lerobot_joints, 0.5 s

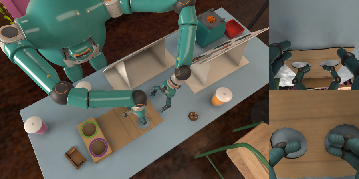R joints 110 11 -82 54 88 -80 -116, 533 119 765, 0 0 -100, -100 -5 0, 45, tips 0 -32 130, 12 30 130, -12 30 131. L joints 112 79 -110 95 -48 45 11, 525 243 789, 3 -47 -88, 100 -5 6, 88, tips 0 53 146, 12 -51 147, -12 -52 147. Torso joints 394. Base. Camera 786 -31 1706, -38 20 -90, 48 88 -1
{"right_j1.pos": 110.4, "right_j2.pos": 10.8, "right_j3.pos": -82.4, "right_j4.pos": 53.9, "right_j5.pos": 88.4, "right_j6.pos": -79.8, "right_j7.pos": -116.1, "right_grip.pos": 36, "right_thumb_x.pos": 0.0, "right_thumb_y.pos": -31.5, "right_thumb_z.pos": 129.7, "right_index_x.pos": 11.5, "right_index_y.pos": 30.5, "right_index_z.pos": 130.3, "right_middle_x.pos": -11.5, "right_middle_y.pos": 30.5, "right_middle_z.pos": 130.7, "left_j1.pos": 112.0, "left_j2.pos": 79.1, "left_j3.pos": -110.1, "left_j4.pos": 95.4, "left_j5.pos": -48.1, "left_j6.pos": 44.5, "left_j7.pos": 11.4, "left_grip.pos": 70, "left_thumb_x.pos": 0.0, "left_thumb_y.pos": 53.2, "left_thumb_z.pos": 145.9, "left_index_x.pos": 11.5, "left_index_y.pos": -51.3, "left_index_z.pos": 146.8, "left_middle_x.pos": -11.5, "left_middle_y.pos": -52.2, "left_middle_z.pos": 147.1, "t1.pos": 394.3, "forward.pos": 0.0, "left.pos": 0.0, "turn_left.pos": 0.0}

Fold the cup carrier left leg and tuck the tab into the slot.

{"right_j1.pos": 109.0, "right_j2.pos": 9.3, "right_j3.pos": -82.7, "right_j4.pos": 51.3, "right_j5.pos": 87.5, "right_j6.pos": -78.7, "right_j7.pos": -117.4, "right_grip.pos": 36, "right_thumb_x.pos": 0.0, "right_thumb_y.pos": -32.0, "right_thumb_z.pos": 129.1, "right_index_x.pos": 11.5, "right_index_y.pos": 30.0, "right_index_z.pos": 131.0, "right_middle_x.pos": -11.5, "right_middle_y.pos": 30.8, "right_middle_z.pos": 130.8, "left_j1.pos": 109.8, "left_j2.pos": 77.6, "left_j3.pos": -109.8, "left_j4.pos": 94.0, "left_j5.pos": -47.9, "left_j6.pos": 43.1, "left_j7.pos": 10.4, "left_grip.pos": 70, "left_thumb_x.pos": 0.0, "left_thumb_y.pos": 53.6, "left_thumb_z.pos": 146.1, "left_index_x.pos": 11.5, "left_index_y.pos": -50.8, "left_index_z.pos": 146.6, "left_middle_x.pos": -11.5, "left_middle_y.pos": -52.5, "left_middle_z.pos": 147.1, "t1.pos": 393.9, "forward.pos": -0.1, "left.pos": 0.0, "turn_left.pos": 0.0}
